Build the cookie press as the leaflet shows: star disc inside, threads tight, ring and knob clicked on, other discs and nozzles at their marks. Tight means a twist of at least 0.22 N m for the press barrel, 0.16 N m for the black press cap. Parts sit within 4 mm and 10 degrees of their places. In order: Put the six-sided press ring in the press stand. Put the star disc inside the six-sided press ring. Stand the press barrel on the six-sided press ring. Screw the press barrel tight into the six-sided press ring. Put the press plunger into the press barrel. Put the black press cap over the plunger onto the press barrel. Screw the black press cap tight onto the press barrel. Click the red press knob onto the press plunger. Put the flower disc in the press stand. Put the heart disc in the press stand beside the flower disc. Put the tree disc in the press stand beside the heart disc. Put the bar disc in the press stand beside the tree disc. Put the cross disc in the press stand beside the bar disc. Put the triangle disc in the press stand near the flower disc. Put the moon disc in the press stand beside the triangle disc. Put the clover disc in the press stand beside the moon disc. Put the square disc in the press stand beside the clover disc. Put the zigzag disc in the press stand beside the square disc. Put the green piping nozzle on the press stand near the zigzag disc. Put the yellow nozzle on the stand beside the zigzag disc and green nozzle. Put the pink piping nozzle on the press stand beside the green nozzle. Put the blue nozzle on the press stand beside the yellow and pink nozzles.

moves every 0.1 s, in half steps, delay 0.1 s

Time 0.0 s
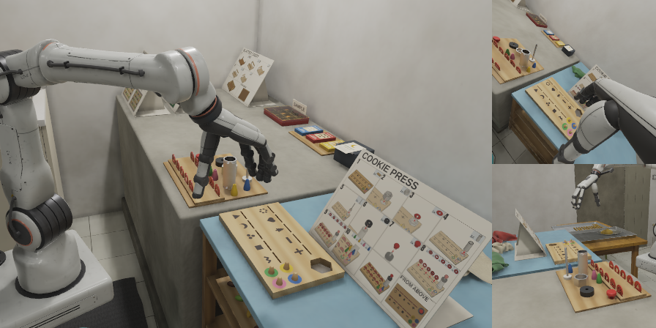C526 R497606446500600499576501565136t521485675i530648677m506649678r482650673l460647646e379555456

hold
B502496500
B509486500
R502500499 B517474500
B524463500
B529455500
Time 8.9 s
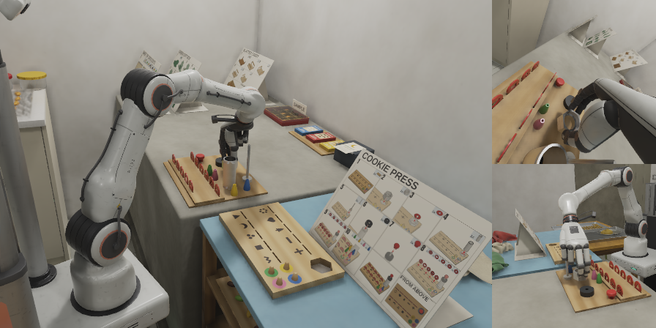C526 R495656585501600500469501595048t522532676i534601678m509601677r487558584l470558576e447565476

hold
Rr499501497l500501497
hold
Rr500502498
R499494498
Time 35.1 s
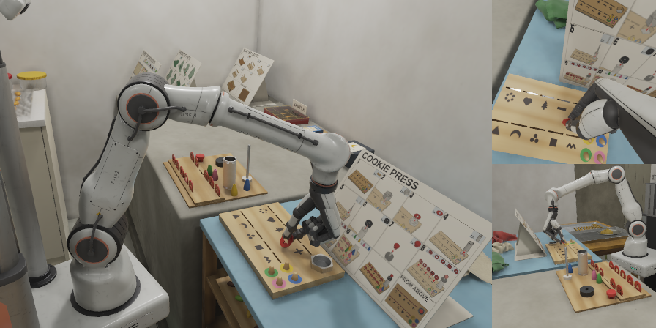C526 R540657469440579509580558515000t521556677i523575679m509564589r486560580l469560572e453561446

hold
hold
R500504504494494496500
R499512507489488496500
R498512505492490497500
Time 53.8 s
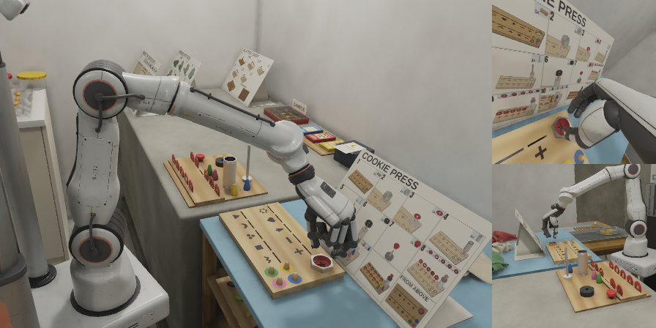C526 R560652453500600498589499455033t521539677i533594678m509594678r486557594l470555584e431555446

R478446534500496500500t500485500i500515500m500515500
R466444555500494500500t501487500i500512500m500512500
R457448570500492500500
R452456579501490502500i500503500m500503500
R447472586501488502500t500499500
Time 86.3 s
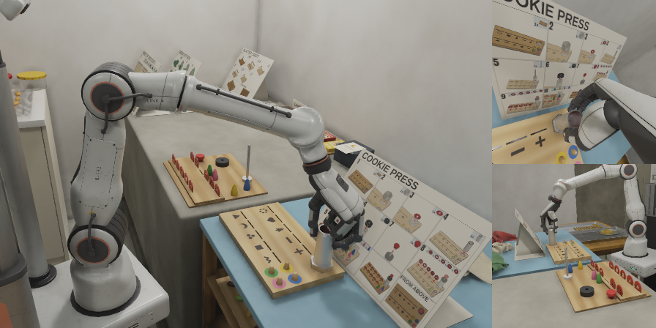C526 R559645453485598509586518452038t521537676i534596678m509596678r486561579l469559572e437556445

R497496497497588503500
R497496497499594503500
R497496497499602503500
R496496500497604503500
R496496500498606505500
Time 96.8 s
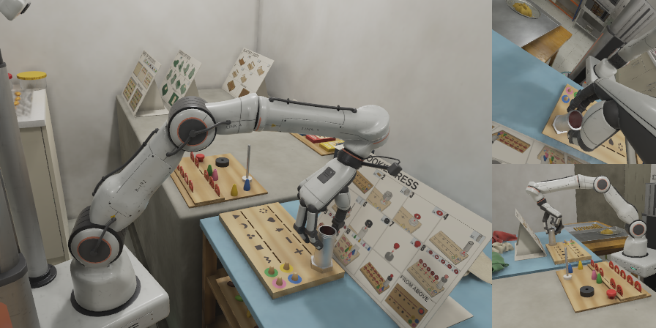C526 R559646453517599500403517485034t510539675i535594678m509594677r485561579l469559572e477575450

R501498497504590500500
R501498493504576498500t513522495
R501498488503554497500
R499498487503532497500
R499498487503514497500
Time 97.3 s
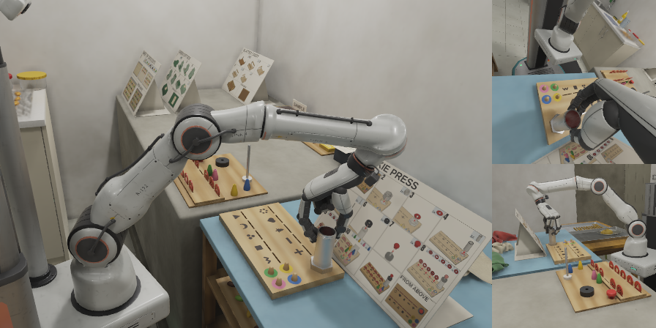C526 R559646455514599491411516542026t505544673i534594677m509588676r485561579l469559572e478576446

hold
hold
R499498487501496497500t514512498i498492498m500496498
R501498487501492497500t504504500i500498500m500499500
R499498487501486497500t500499500i500501500m500501500
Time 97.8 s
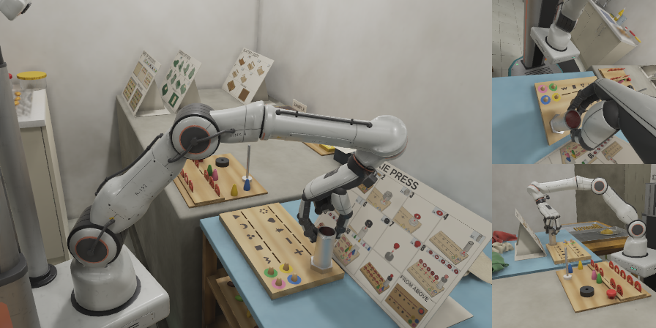C526 R559646454514599492410516540027t504544673i534595678m509589676r485561579l469559572e478576446

R499498487501478497500t500498500i500501500m500501500
R500498489499462498500t501498500i500501500m500502500
R500498491499442498500t502498500i500501499m500501499
R501500493499420498500t505493501i500505500m500505500r500499502l500499502
R501500493500404500500t511485502i499512500m501512500r500498506l501498505
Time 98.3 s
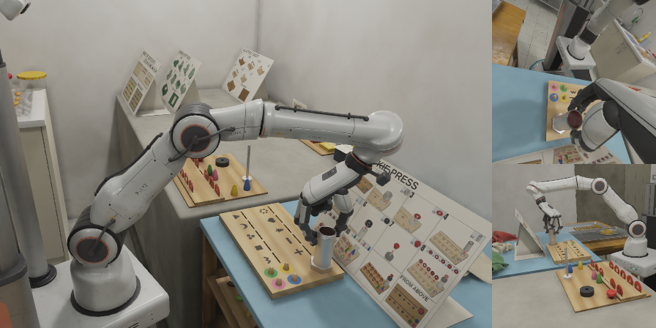C526 R559645453517598500402517497037t505539674i534599678m509595676r485561580l469559572e477575449

R502500495500396500500t513487503i499513500m501514501r500498505l502496506
R501500497500392500500t511493502i499506500r500498509l501498507
R499500498498390501500t506499501i500498500m500502501r500500505
R499500498498388501500t503501500r500501505l500500504
R502498499499388498500t502500500m499498500r500500503
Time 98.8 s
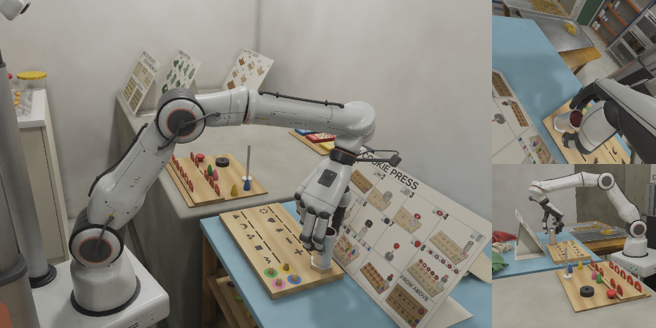C526 R559646453508598515450517415059t520527677i534607678m509608678r486559590l469556582e465567453

R502496499499388498500r500498504l501500502
R500498500499390498500m500499500r500499502l501500502
R499498503499388498500r500499502
R500498504501390497500
R502498504501394497500
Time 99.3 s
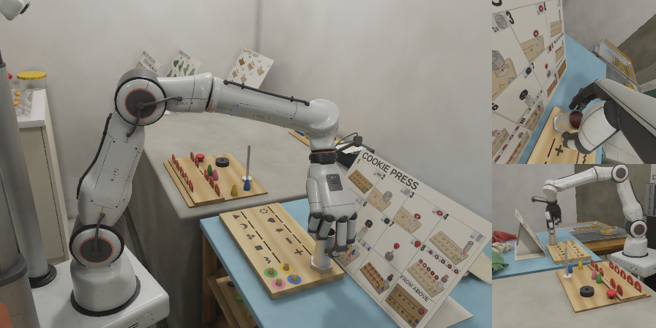C526 R559646453489598515548519414058t521527677i534606678m509606678r486557594l470556584e446559449

R501498502500404496500
R499496503502416495500
R496498502503424497500
R498498501501428497500
R500500500501434497500
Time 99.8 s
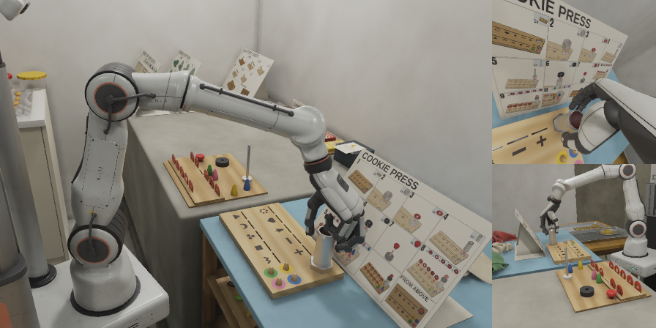C526 R559646453481598503595519475058t521527677i534606678m509606678r486557594l470556584e437556445

R499500503503436497500
R499500503503438497500
R500498500503438497500
R498500501502436499500
R498500501502438499500
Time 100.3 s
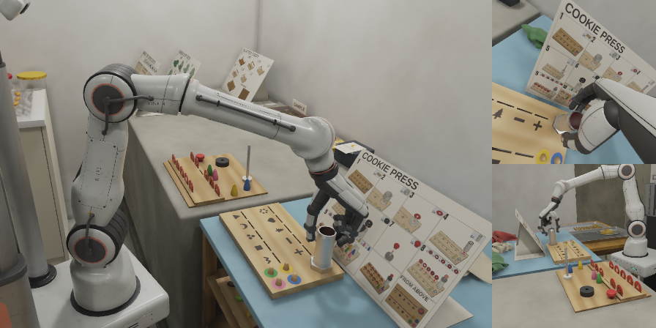C526 R559646453482598492593519533058t521527677i534606678m509606678r486557594l470556584e439557443

R498500501504446498500
R498500501502456499500
R500500500502472499500
hold
hold
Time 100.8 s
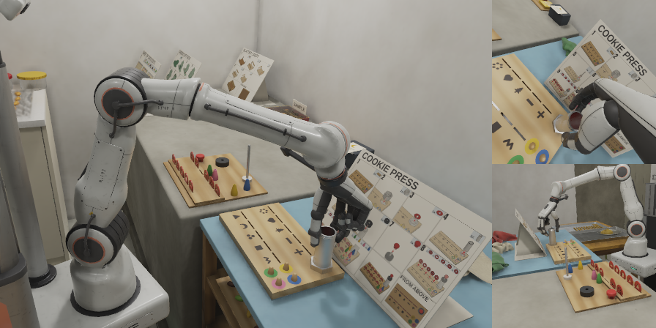C526 R559646453486598488576518562058t521527677i534606678m509606678r486557594l470556584e444558442

hold
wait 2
R499500498
hold
R498500501
hold
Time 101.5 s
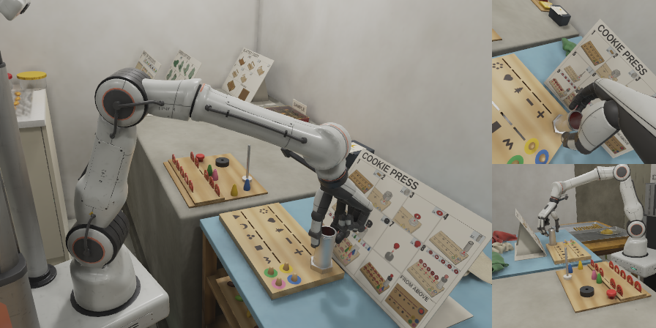C526 R559646453486598489577518562058t521527677i534606678m509606678r486557594l470556584e444558442

hold
R500498500500502500500t500501500i500499500m500498500
R499498498500506500500t500505500i500495500m500495500
R497498499500508500500
R498498501500508500500t500504500i500495500m500495500
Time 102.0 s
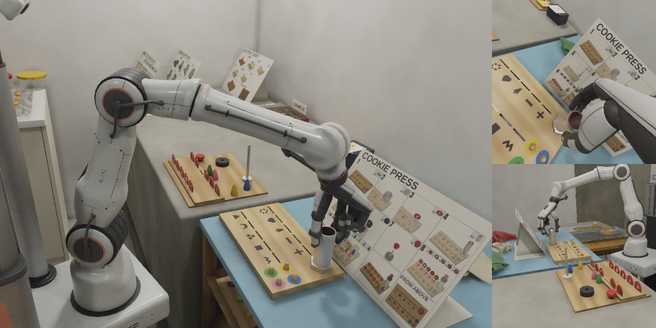C526 R559646453485598489579518559050t521530677i534602678m509602678r486557594l470556584e444558442

R498498501500512500500t500504500i500496500m500495500
R499500498500520500500t500504500i500496500m500495500
R499500498500538500500t500504500i500496500m500495500
R500498500500556500500t500499500i500496500m500495500
R499496498497564499500i500496500m499500500
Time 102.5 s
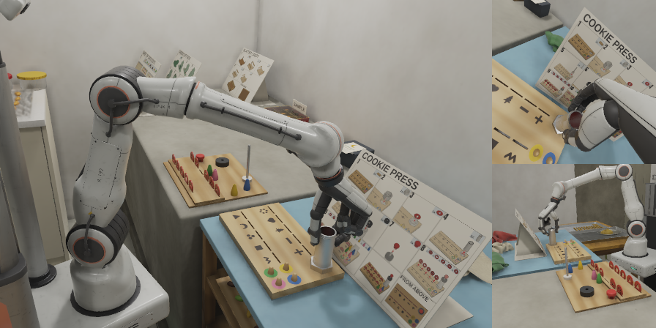C526 R559646453482598494592519533042t521533677i534596678m509597679r486557594l470556584e440557443

R499498498497564499500i500496500m500500499
R497498499497564499500t501502500i500499500m500498499
R497498497497564499500t501513498i499496499m500492498r500501497l500500498
R498498496498564501500t502522495i499491497m499487496r500500496l501500496
R496498495498566501500t502526493i498488497m499484495r500500496
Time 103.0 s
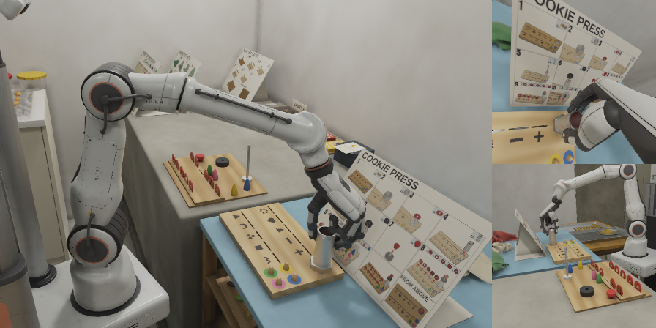C526 R559646453482598505595518474038t519536676i534594678m509597678r486557592l470556582e436556445

R497498497498572501500t505525494r500500496l501501496
R496498495498580501500t508525494m499483495r500500496l501501496
R493500494497580503500t509524494i498490497m499481494r500501496
R493500494497562503500t511524493r500501496l500501497
R495500498498542505500t513524494r500501496l500501497
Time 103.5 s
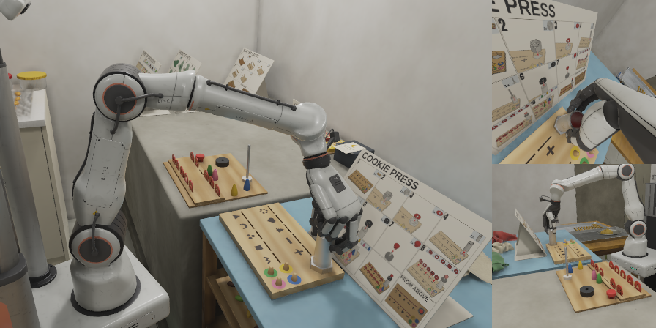C526 R560646454491599514560517422036t516537676i535591677m510598679r486557585l470557577e441557447

R492500497498522505500
Rm498481493r499501496l500501497
Rt511524493
hold
Rt508516497i498494499m499487496r500501500
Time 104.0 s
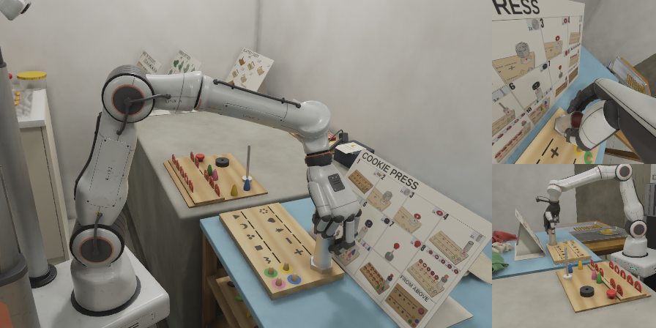C526 R560646454491599514554516417036t518537676i535591677m510599679r486558580l469559573e443558448

Rt501504499i500499499m500497499r500500501l500500501
R490500498502504504500t499499500i500501500m500501500
Rt499499500i500501500m500501500
Rt499498500i499501500m500501500
R495500498501498502500t500497500i499501500m500501500
R496498500501494502500t501493500i499508500m499505499r500499503l501499502
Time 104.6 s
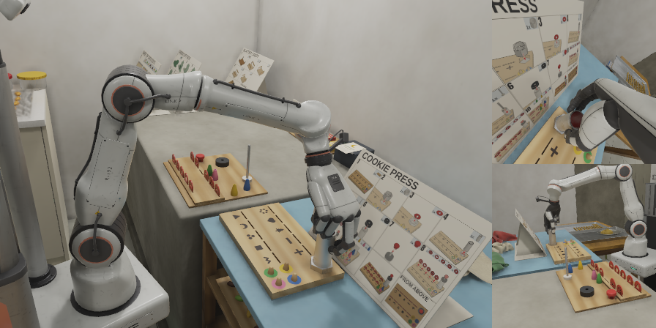C526 R560646453491599515553517417043t517535676i535595678m511602679r486558581l469559574e443558448

R496490500501492502500t502492501i499513500m499507499r500500505l500500504
R497480499500490500500t503494501i498513500m499504499r500499505l501498507
R499466498500490500500i499506500l500499505
R498456501t502499500i500499500r500500503
R498452501500498500500m500499500r500500503l500500502
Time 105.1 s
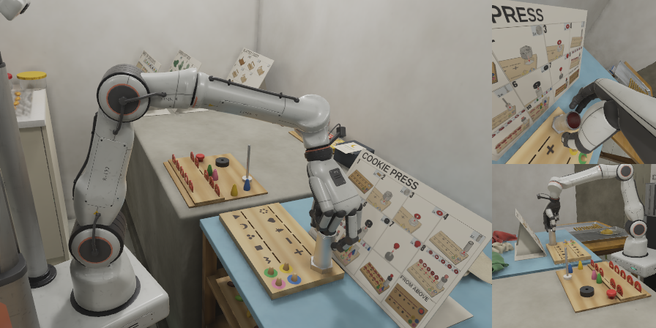C526 R559639453489598514559518421060t521527677i534608678m509607678r486557588l469557581e441557447

R498456501500498500500i500498500r500500503l501500502
R500468500r500500503l501500502
R499478498r500500503
Rr500500503l501499501
hold
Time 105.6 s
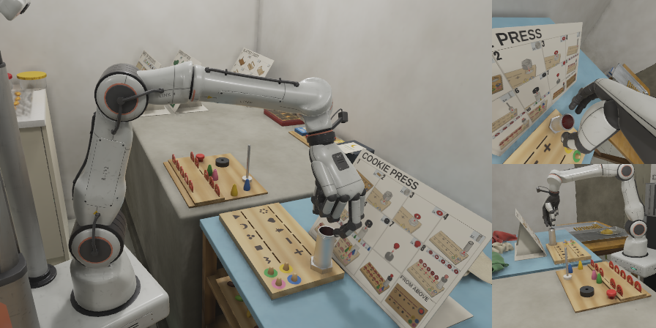C526 R559632453489598514560518422058t521527677i534606678m509606678r486557593l469557583e441557447

Rl500499501
Rl500499501
R498498501i500501500
Rt500494501i498509502m499491496
Rt500480502i495520503m498473478
Rt501472501i492532500m498459451
Rt501470498i491528497m500467443
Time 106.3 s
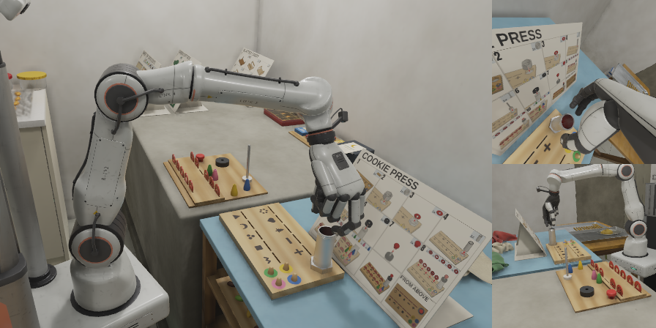C526 R559632453489598514560518422069t521514679i530622681m508585663r486557594l469555585e441557447

Rt500476496i493520495m501485455
Rm501496482
Rm501500492
Rm501501496
hold
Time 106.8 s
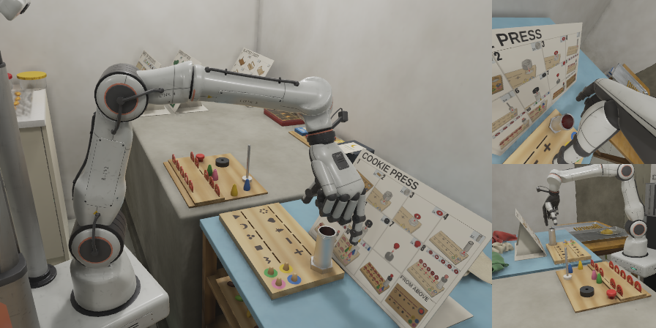C526 R559632453489598514560518422099t521485675i522648676m509561608r486557594l469555585e441557447

hold
hold
R498486501t500512502i499486502
R496474506500498500500t500517502i499481502
R491464519500496500500t500516501i500482501
